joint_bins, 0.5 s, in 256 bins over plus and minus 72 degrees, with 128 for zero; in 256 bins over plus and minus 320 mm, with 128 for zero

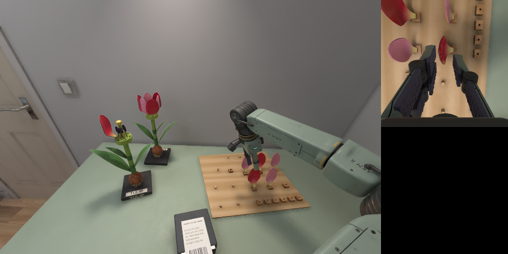R joints 59 108 -86 103 -89 100 -68, 728 -133 147, 7 -35 -94, -94 -34 6, 24. Torso joints 618. Base. Head 14 31. Camera 243 22 591, 83 21 -52, 24 -97 0

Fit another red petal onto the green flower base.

130 122 120 130 120 121 128 51 128 128 128 128 128 128
